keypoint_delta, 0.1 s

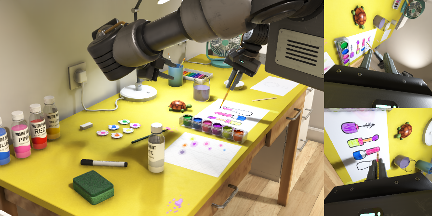R 249 479 1316, -30 94 17, -82 -35 45, 5. L 34 413 1269, 70 47 55, 21 -86 47, 33. Camera 591, 0 40 92, 100 -1 0

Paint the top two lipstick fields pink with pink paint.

R519510541497498504506501501 L500500500
